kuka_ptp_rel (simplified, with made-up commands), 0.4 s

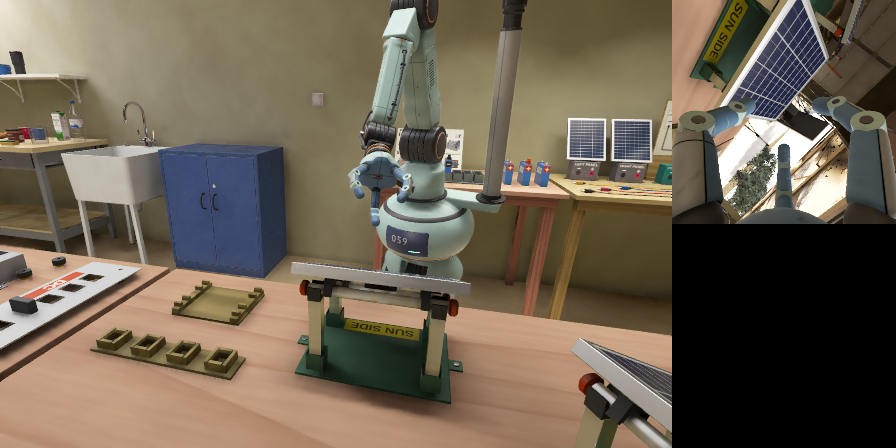R joints 2 7 143 -38 -48 9, 465 102 229, 79 44 -42, 32 29 90, 74, tips 0 -45 147, 39 22 146, -39 22 147. Torso joints 254. Base. Camera 1082 410 416, -79 -52 -32, -56 83 1

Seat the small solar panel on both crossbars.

END
